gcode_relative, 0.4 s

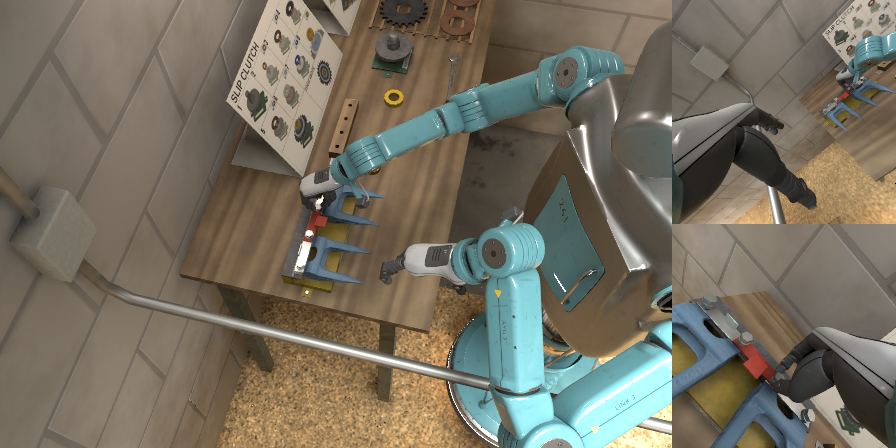R 546 -310 934, 3 -1 -100, 96 -27 3, 1, tips 10 36 123, 18 58 125, 7 45 63. L 408 60 1263, 0 0 -100, -90 43 0, 96, tips 15 12 123, 21 -106 124, 4 -107 125. Base. Camera 584 468 2256, -5 -48 -88, -98 18 -5

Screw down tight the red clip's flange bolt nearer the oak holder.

T1 G91 G1 X0.2 Y0.8 Z0.0 A-0.1 B0.0 C-1.8 S0.0
